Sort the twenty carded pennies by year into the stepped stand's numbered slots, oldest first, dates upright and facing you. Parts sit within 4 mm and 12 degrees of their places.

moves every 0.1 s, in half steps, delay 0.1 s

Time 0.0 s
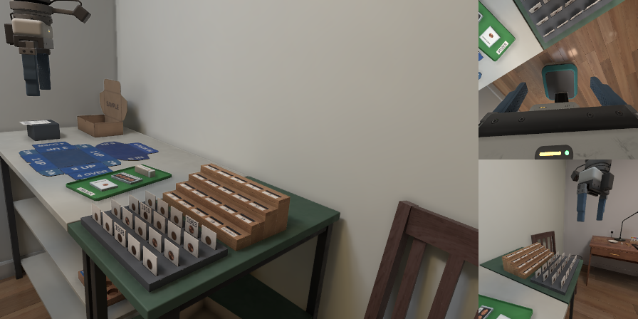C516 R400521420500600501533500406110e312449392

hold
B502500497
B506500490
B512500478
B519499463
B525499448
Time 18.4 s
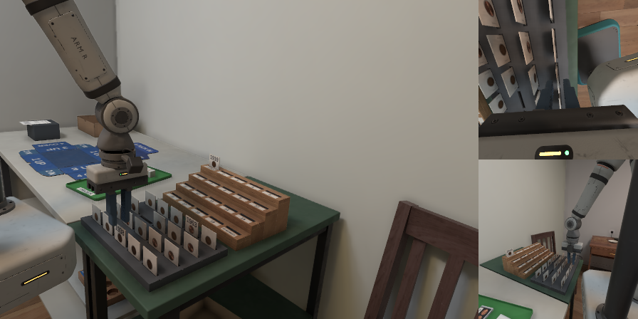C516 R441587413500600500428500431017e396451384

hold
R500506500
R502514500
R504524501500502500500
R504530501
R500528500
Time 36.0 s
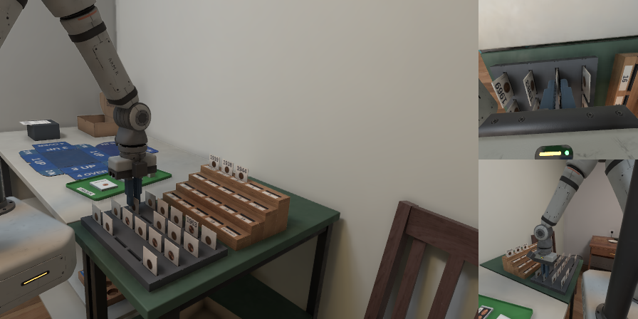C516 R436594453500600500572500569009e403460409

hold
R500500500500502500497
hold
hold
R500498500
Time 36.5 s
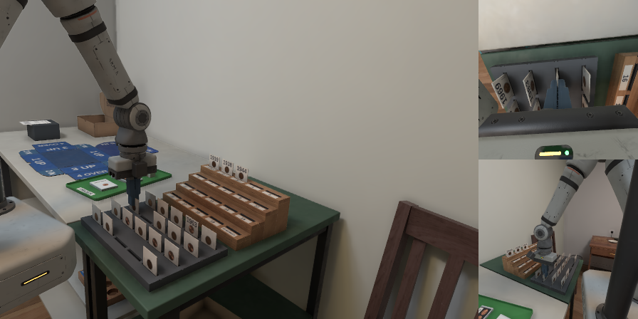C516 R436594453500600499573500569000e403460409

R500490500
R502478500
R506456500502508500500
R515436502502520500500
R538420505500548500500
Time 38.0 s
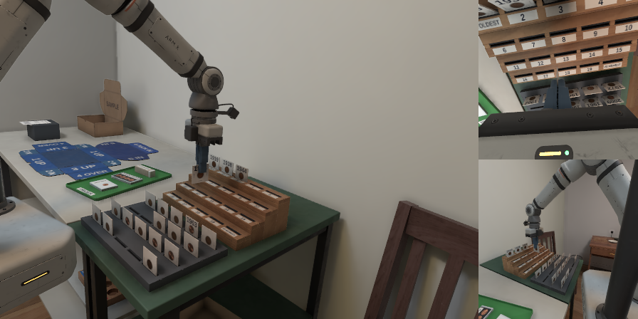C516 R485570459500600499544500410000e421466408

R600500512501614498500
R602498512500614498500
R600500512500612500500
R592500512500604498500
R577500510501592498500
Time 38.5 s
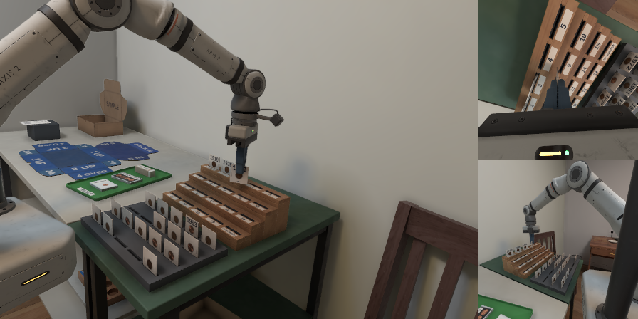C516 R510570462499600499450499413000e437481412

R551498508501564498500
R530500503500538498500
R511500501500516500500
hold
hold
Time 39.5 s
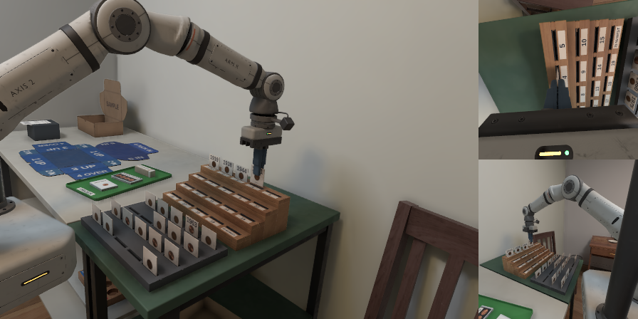C516 R517572463501600500426500433000e442487414

R500518500
R500514500
R500510500
hold
R500502500
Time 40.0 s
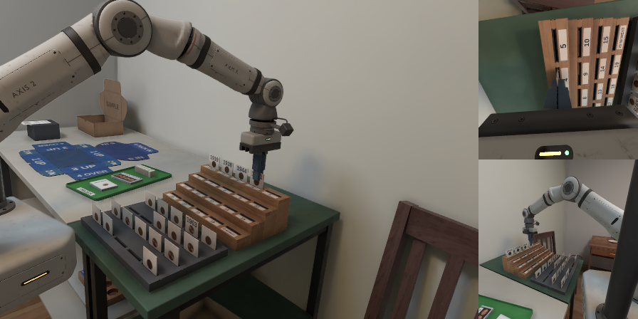C516 R517575463500600500426500433000e442488415

hold
hold
R500500500500500500517
hold
hold
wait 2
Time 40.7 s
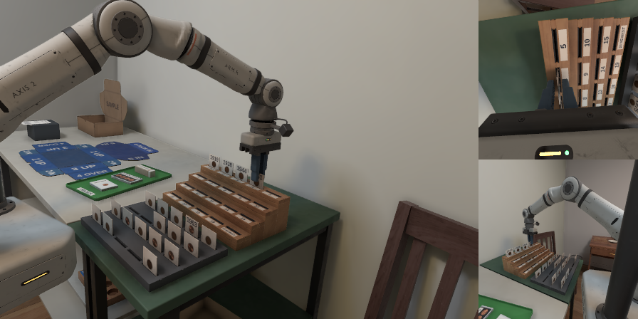C516 R517575463500600500426500433017e442488415

R500496500
R500490500
R500478500
R498470499
R494466493
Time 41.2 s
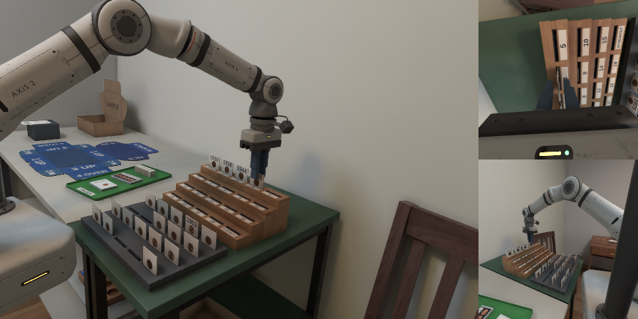C516 R517572463501600500426500433017e442487414

R487470483
R469478458
R451488434
R435496411500498502500
R425504399
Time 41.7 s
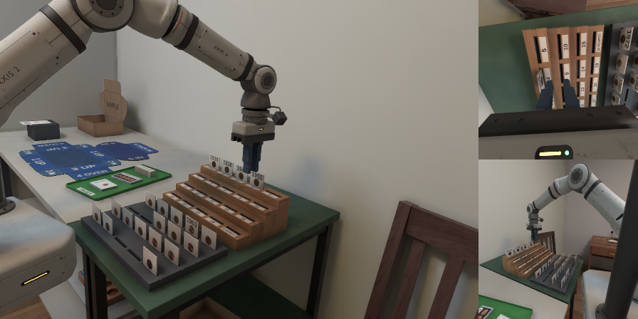C516 R508567451500600500426500433017e433474406

R420516394
R420526394
R421534396
R421538396498498500500
R420538394
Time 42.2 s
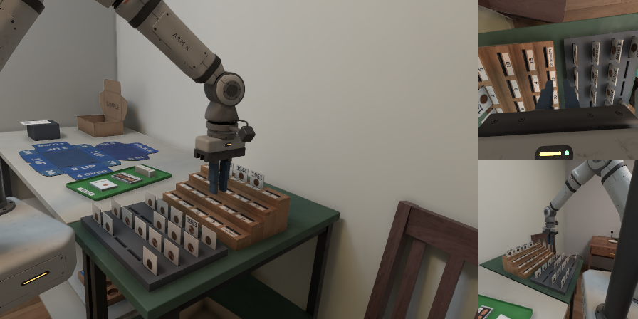C516 R488574424500600500427500432017e419460391

R420538394500498500500
R422538394
R423538398
R429534406
R439530420499498502500
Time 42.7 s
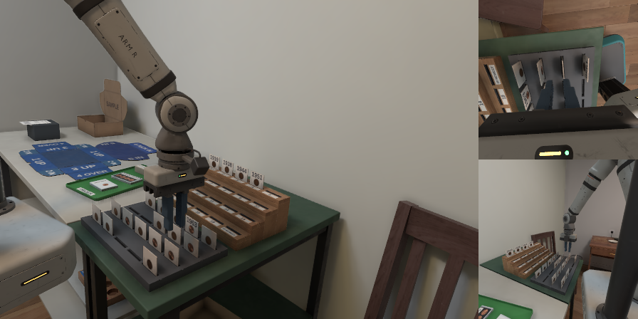C516 R469583398501600501427501432017e409454380

R460520446
R478512470
R491504490
hold
hold
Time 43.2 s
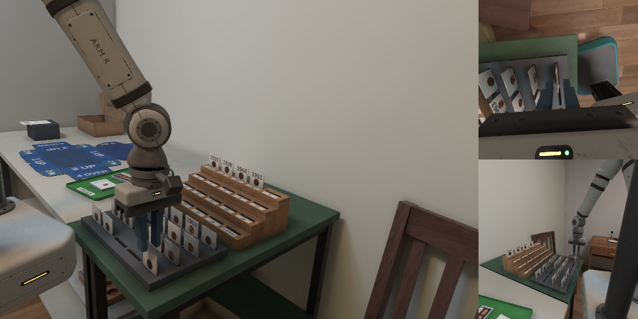C516 R463586390500600500428500431017e408453378

hold
R502510501
R504520501
R504530501
R502532500
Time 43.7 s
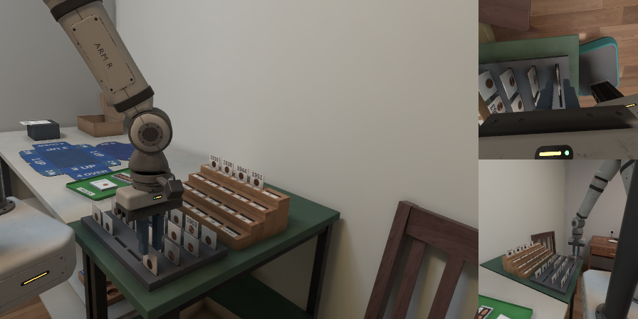C516 R463590390500600500428500431017e411454378

R500526500
R500518500500500500495
hold
hold
R500500500500500500495
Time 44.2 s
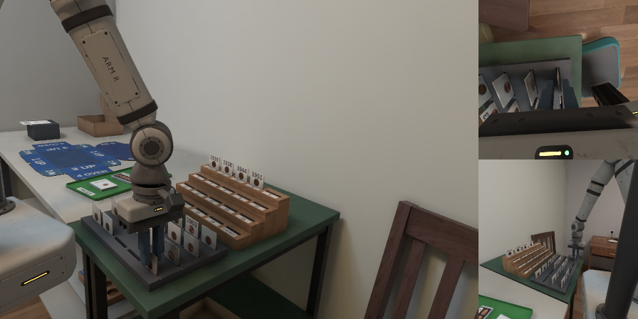C516 R464594390500600500428500431012e415456379

R500500500500500500496
R500500500500500500497
hold
R500500500500500500497
R500498500
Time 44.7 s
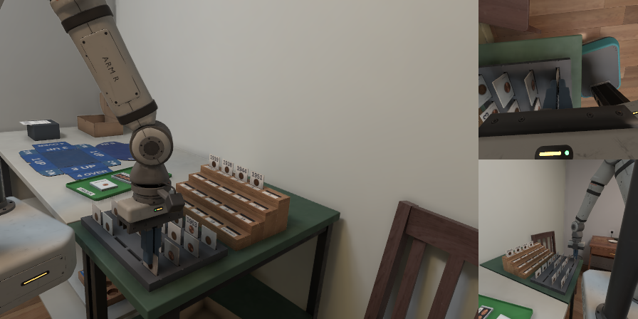C516 R464594390500600500428500431001e415456379

R500492500
R500480502
R505456505500494500500
R513434511500480500500
R530420530500452500500
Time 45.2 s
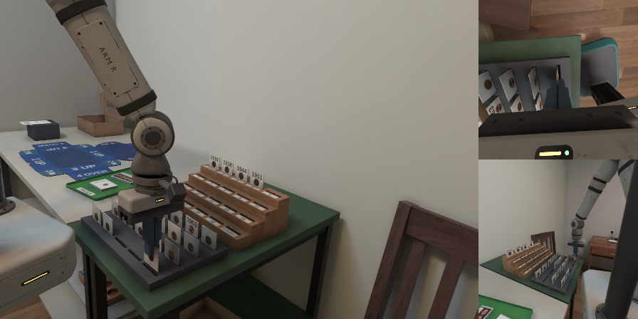C516 R465586391500600500432500427000e409453378

R549420548500426500500
R568430566500406500500
R576448574500396500500
R579470577500390502500
R579488577500390502500
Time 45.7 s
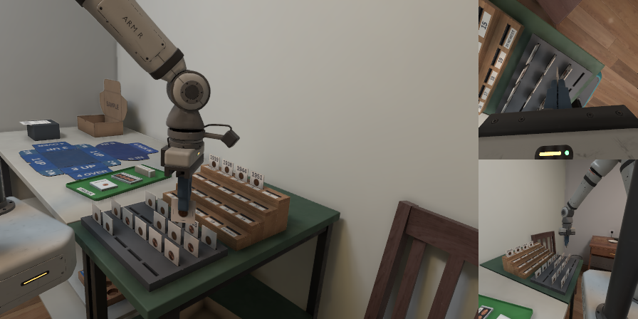C516 R481570407500600499505499400000e411455383

R579498577502390500500
R579500577502390500500
R579500577502390500500
R581502577500390500500
R581500577500390500500
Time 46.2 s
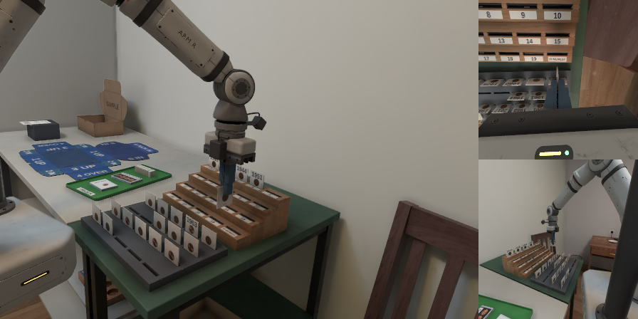C516 R501570427500600500585500448000e427465394

R579500577502390500500
R579500577502390500500
R579500575502390500500
R571498571500396500500
R561498561500410500500
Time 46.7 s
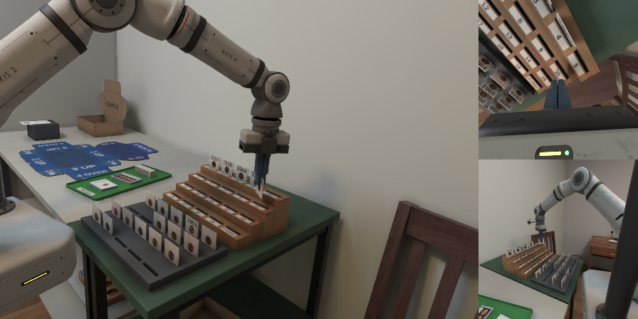C516 R521570446499600500592501540000e442482405

R541498539502436500500
R524500521501464498500
R508500508501486498500
hold
hold
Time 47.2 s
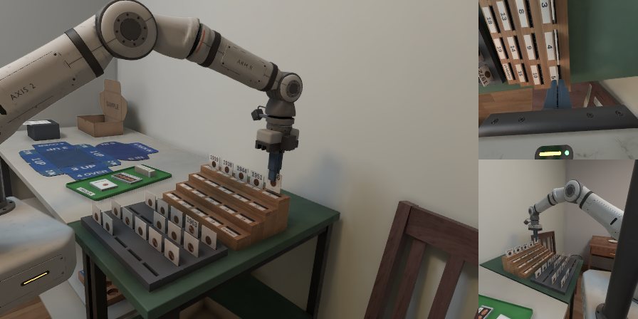C516 R527571452500600500575500566000e446489409

R501498498500500500500
hold
hold
R502504501
R503510503
R503516503
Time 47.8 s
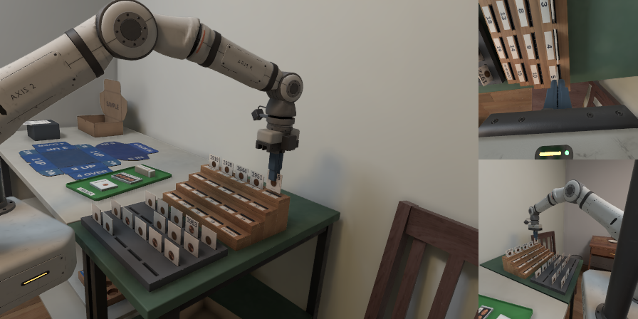C516 R527571452500600500575500567000e447490409

R500518502
R500516500
R500514500
R500510500
R500506500
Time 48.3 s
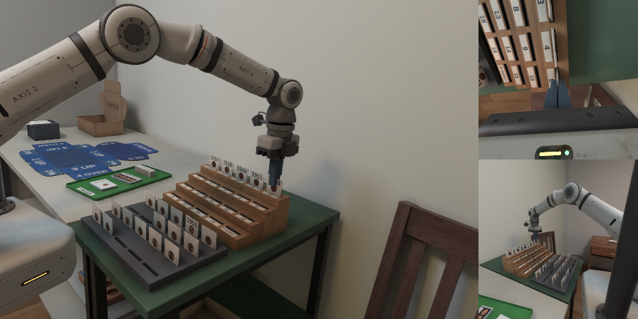C516 R527575452500600500575500567000e448491410

hold
hold
hold
R500500500500500500517
hold
hold
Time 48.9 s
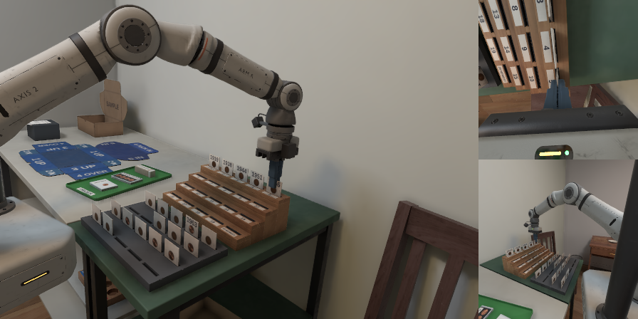C516 R527575452500600500575500566008e448491410

hold
hold
hold
R500494500
R500488500
R495472497
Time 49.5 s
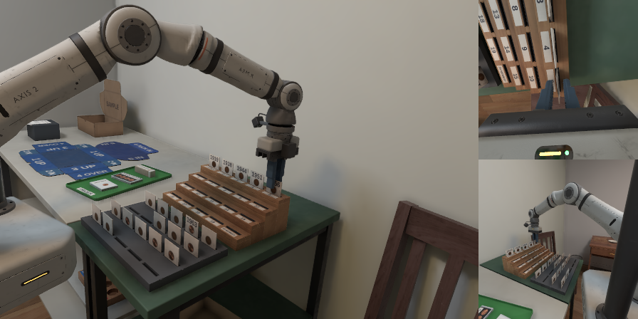C516 R527574452500600500575500566017e448491410

R488452495
R468442487
R443450477
R416468467500498500500
R397486460
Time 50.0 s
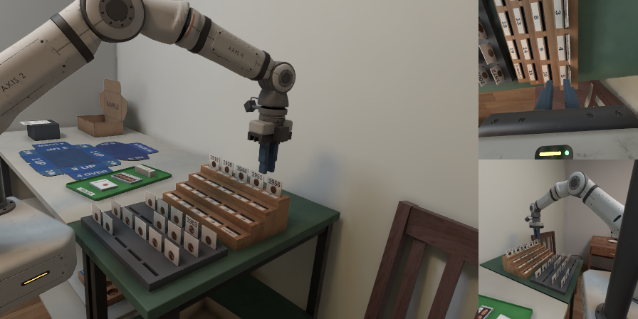C516 R517563448500600500574500567017e438478405

R388496458
R388500456
R388504456
R388512456500498502500
R386526456
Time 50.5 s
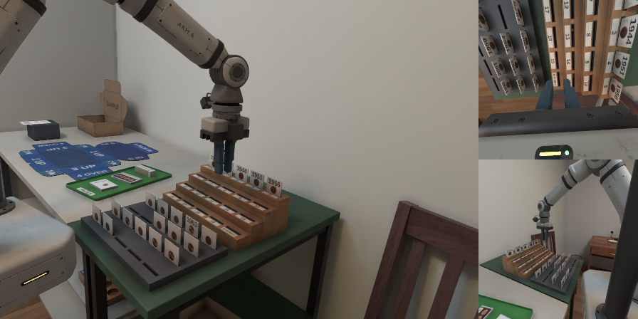C516 R489564437501600501574499567017e417460395

R386546456499498502500
R388562456498498500500
R388570456
R395570458
R404566462500498502500
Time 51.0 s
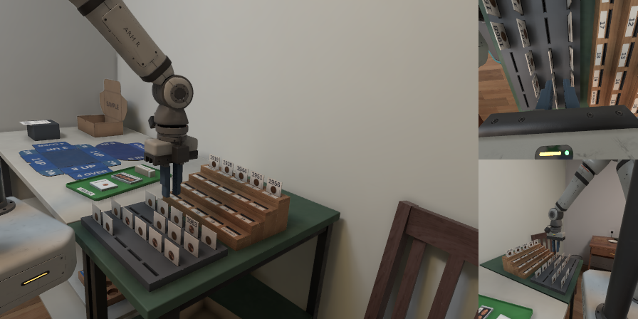C516 R460579426501600500573499568017e404454390

R427552473
R454530482
R480514493
hold
hold
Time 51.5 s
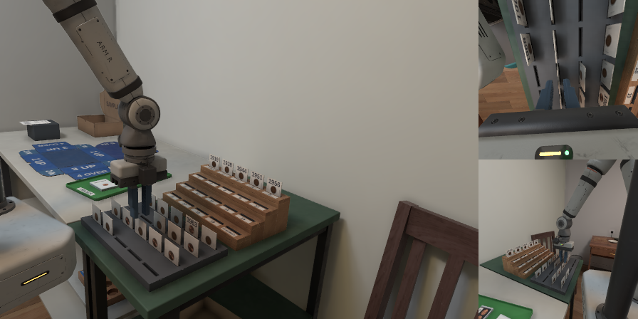C516 R449587422500600500573500569017e403453390

hold
hold
R502508500
R501520498
R501530498
R500532500
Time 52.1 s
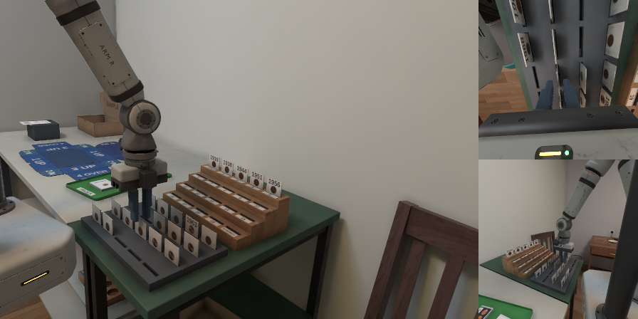C516 R450590422500600500573500569017e405454391

R500526500
R500516500500500500495
R500508500
hold
hold
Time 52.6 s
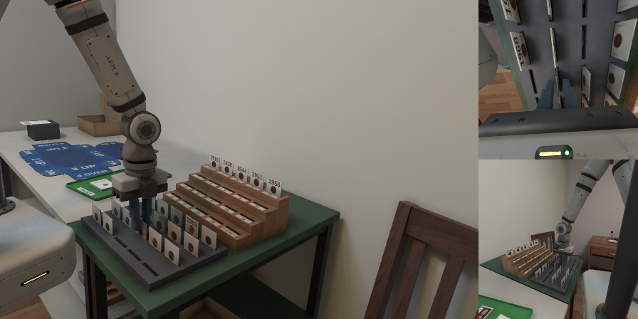C516 R450594422500600500573500569012e409456394

R500498500500500500496
hold
R500500500500500500497
hold
R500498500
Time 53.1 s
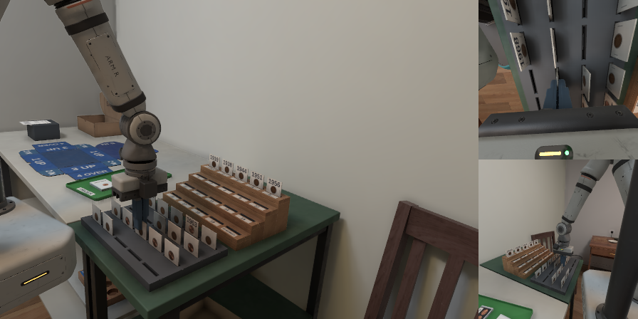C516 R450594422500600500573500569001e408456393

R500492500
R500480500
R501458504500508500500
R505438513500520500500
R515428533500548500500
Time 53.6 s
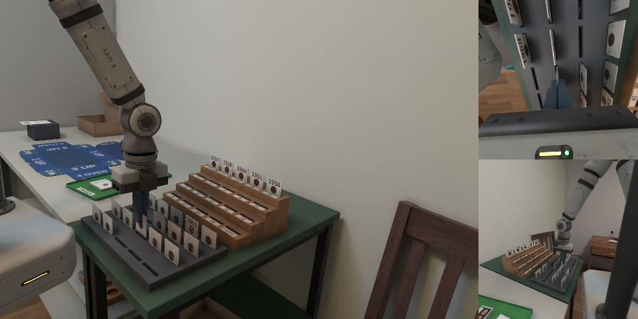C516 R450586423500600500577500564001e403453390

R522432554500576500500
R530452573500596500500
R532476581500606500500
R536492586500612500500
R534498588500614500500
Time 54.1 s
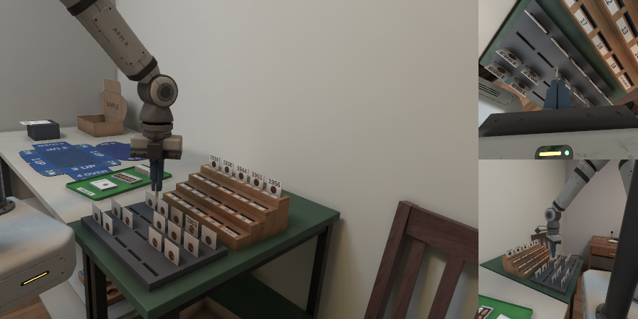C516 R457576440500600500599500488001e404455395

R534500586500614500500
R536500586500614498500
R536500586500614498500
R536500586502612500500
R534500586502612500500
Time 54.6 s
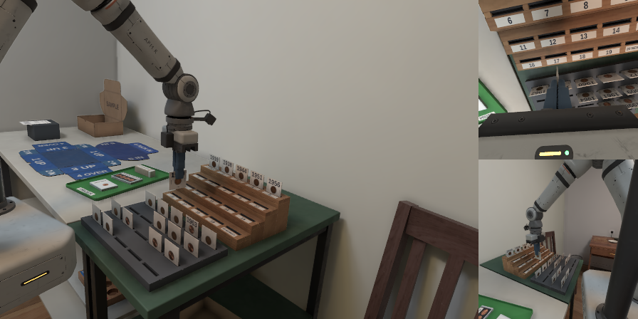C516 R466576463500600500544500410001e412463409

R536500586501614498500
R534500586500614498500
R533500584500612500500
R531498577502604500500
R527498567501592498500
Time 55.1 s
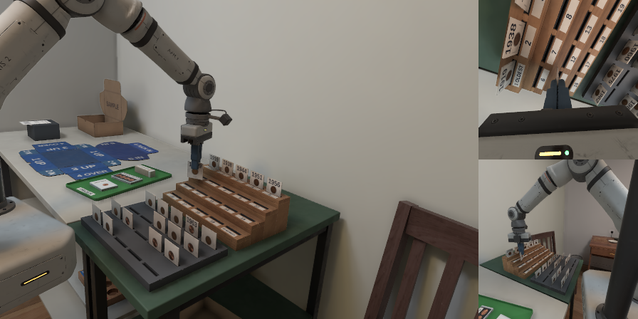C516 R475576484500600499451499413001e420474422

R519498545501566498500
R510500524502538500500
R504500507502516500500
R500500502
hold
